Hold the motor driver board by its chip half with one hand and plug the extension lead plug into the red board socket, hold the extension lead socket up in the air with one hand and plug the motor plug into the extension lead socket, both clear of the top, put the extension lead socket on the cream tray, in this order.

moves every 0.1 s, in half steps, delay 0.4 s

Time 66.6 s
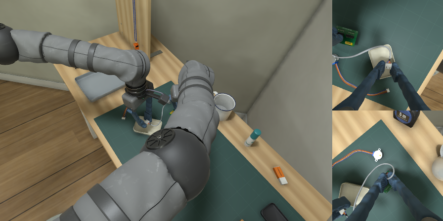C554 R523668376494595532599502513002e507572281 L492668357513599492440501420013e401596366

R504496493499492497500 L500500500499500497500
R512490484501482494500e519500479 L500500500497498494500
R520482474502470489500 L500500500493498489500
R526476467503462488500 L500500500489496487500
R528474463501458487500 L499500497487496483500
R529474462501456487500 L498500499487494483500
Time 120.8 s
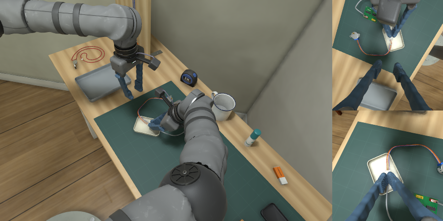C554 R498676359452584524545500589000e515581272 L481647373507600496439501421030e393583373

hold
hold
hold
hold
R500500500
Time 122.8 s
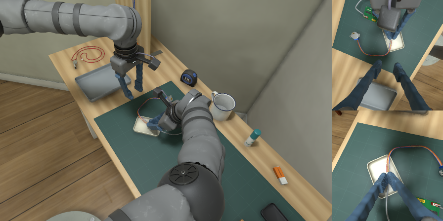C554 R496677360452584525545500589000e515582272 L481647373507600496439501421030e393583373

R479502492
hold
R492498498
R497492498
R498478499
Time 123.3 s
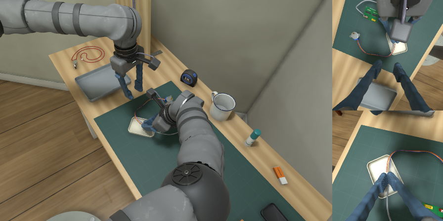C554 R492677359452584525545500589000e515580271 L481647373507600496439501421030e393583373

R500464500
R500450500
R500442500
R498454499
R500470500
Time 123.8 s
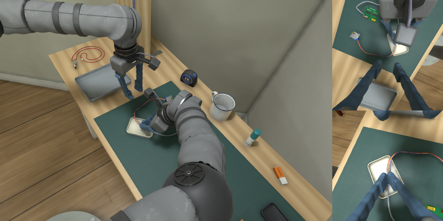C554 R490676358452584524545500589000e516578271 L481647373507600496439501421030e393583373

hold
hold
hold
hold
hold
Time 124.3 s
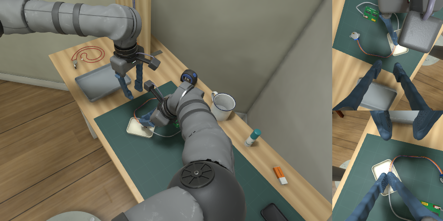C554 R490667358452584524545500589000e517572269 L481647373507600496439501421030e393583373

R508482491500500500540
R517462480
R528438468
R536424458e526440451
R542414452e525434445
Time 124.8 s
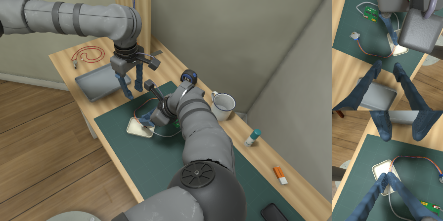C554 R490667358452584524545500589000e517572269 L481647373507600496439501421030e393583373

R543412451
R533424459
R525444468
R514466480
hold
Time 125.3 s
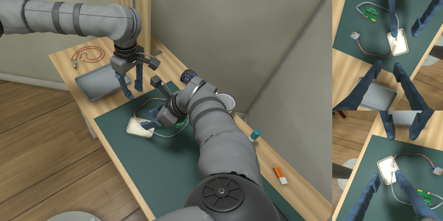C554 R497653351453584525546499589040e523561260 L481647373507600496439501421030e393583373

hold
hold
R500500500
hold
hold
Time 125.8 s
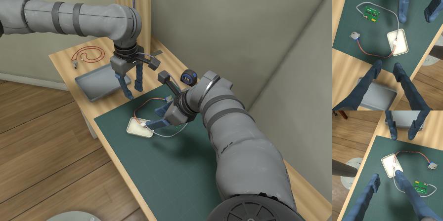C554 R500646347452584525545500589040e524556255 L481647373507600496439501421030e393583373

hold
hold
hold
hold
hold
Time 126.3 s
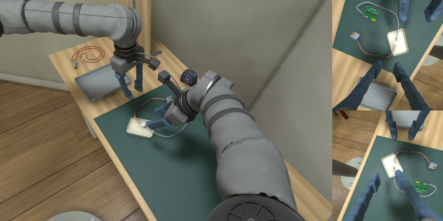C554 R500646347452584524545500589040e524556255 L481647373507600496439501421030e393583373

hold
hold
hold
hold
hold
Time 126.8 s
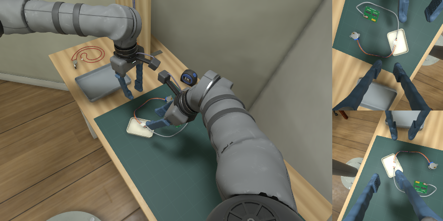C554 R500646347452584524545500589040e524556255 L481647373507600496439501421030e393583373

done
